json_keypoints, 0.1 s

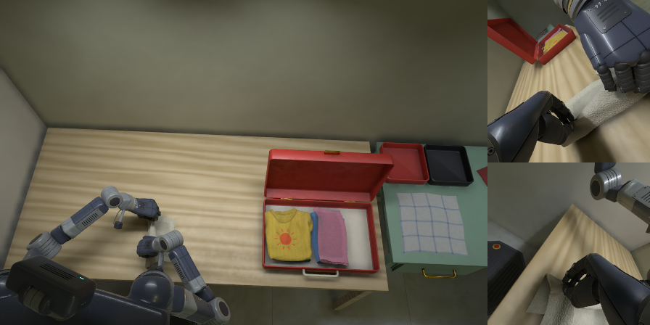R 301 -101 834, 0 0 -100, 13 99 0, 1, tips 15 44 122, 21 59 125, 3 59 125, -12 54 122, -28 56 109. L 458 -87 836, 0 0 -100, -2 100 0, 0, tips 16 -45 122, 19 -60 126, 4 -54 124, -13 -51 122, -28 -54 109. Base. Camera -108 -444 2450, 46 -2 -89, 0 -100 3
{"right": {"points": [300.7, -101.4, 953.6, 299.4, -111.6, 833.6, 302.0, -91.1, 833.6], "thumb": [15.1, 43.7, 122.0], "index": [21.5, 59.2, 125.3], "middle": [3.1, 59.5, 124.8], "ring": [-12.5, 53.7, 121.9], "little": [-28.1, 56.1, 109.4]}, "left": {"points": [458.0, -88.0, 956.0, 458.0, -77.4, 836.0, 458.4, -97.4, 836.0], "thumb": [15.9, -44.7, 121.9], "index": [18.9, -59.8, 125.7], "middle": [4.3, -54.5, 124.0], "ring": [-12.6, -51.5, 121.6], "little": [-27.6, -53.7, 109.0]}, "base": [0.0, 0.0, 0.000]}

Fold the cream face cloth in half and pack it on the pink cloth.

{"right": {"points": [301.4, -95.3, 943.1, 300.3, -105.1, 823.1, 302.8, -85.2, 823.2], "thumb": [18.5, 67.6, 109.8], "index": [20.1, 41.7, 118.2], "middle": [4.0, 50.6, 120.9], "ring": [-12.5, 53.6, 121.9], "little": [-28.0, 56.1, 109.4]}, "left": {"points": [459.1, -78.8, 945.4, 459.1, -68.1, 825.4, 459.5, -88.1, 825.3], "thumb": [18.7, -67.4, 109.5], "index": [19.5, -39.7, 117.6], "middle": [4.7, -48.5, 121.1], "ring": [-12.6, -51.4, 121.6]}, "base": [0.0, -0.2, 0.000]}
